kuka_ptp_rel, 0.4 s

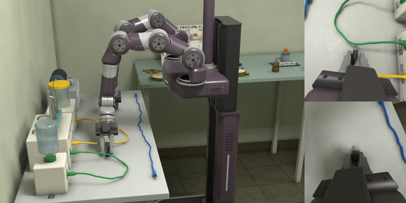R joints -15 48 43 76 123 -43 -17, 402 -228 19, -6 -60 -80, -100 8 1, 27. L joints -5 63 16 93 101 -39 -13, 447 293 20, 4 62 -78, 100 -8 -1, 27. Torso joints 787. Base. Camera 431 1860 843, -11 -93 -36, -99 12 -2

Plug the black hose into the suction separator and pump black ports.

R: PTP_REL {A1 0.08, A2 0.10, A3 -0.09, A4 -0.06, A5 0.08, A6 -0.06, A7 -0.18}
R: GRIP(0.3)
L: PTP_REL {A1 -0.08, A2 -0.14, A3 0.22, A4 0.15, A5 -0.60, A6 0.07, A7 0.25}
L: GRIP(0.2)
